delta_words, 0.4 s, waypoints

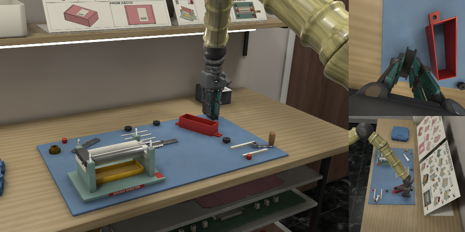R 151 502 1355, 0 100 0, -93 0 -38, 23. Base. Camera 562, 1 37 93, 100 -3 0

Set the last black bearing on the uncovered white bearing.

R left 73 up 59 near 130 ccw 3 close 8 B500500500
